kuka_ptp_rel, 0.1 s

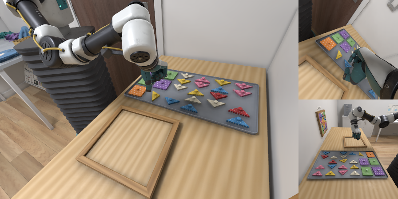R joints 41 39 68 70 -107 -77, 501 -426 133, 0 -1 -100, 25 97 -1, 11, tips 17 29 107, 18 65 108, 7 44 74, -10 40 66, -22 40 59. Torso joints 335. Base. Camera 527 -853 440, -8 76 -65, 99 1 -11

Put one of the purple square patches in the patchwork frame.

PTP_REL {A1 -3.26, A2 -0.64, A3 6.44, A4 0.24, A5 1.42, A6 5.75}
GRIP(10.7)
